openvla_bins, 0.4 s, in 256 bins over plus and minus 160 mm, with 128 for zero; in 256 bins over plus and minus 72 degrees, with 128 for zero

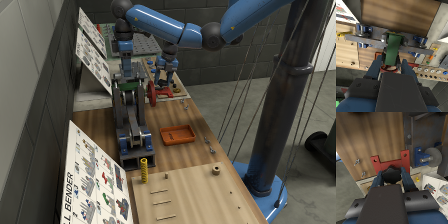R -29 -140 1285, -23 84 49, -94 -6 -33, 49. L -158 -160 1030, -2 83 56, -24 -55 80, 56. Base. Camera 758, 1 -83 -56

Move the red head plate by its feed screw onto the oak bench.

136 167 157 128 128 128 105 128 128 128 128 128 128 151 128 128 128
